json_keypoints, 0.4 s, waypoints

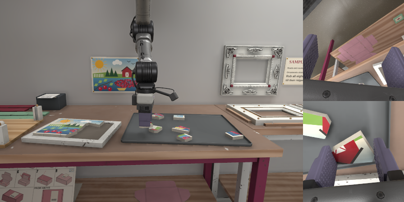R 48 -210 65, 0 0 -100, 76 66 0, 55. L 525 -64 276, 0 0 -100, 0 -100 0, 94. Base. Camera 530 309 292, -68 -70 -21, -71 70 1
{"right": {"points": [48.4, -209.5, 185.2, 20.1, -234.3, 65.3, 76.7, -185.2, 65.2]}, "left": {"points": [524.9, -63.7, 395.5, 524.9, -120.7, 275.6, 524.9, -6.7, 275.5]}, "base": [0.0, 0.0, 0.000]}

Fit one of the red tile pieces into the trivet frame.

{"right": {"points": [87.1, -269.2, 185.2, 51.5, -276.7, 65.2, 122.5, -261.4, 65.2]}, "left": {"points": [525.0, -63.9, 395.7, 525.0, -120.9, 275.7, 525.0, -6.9, 275.7]}}
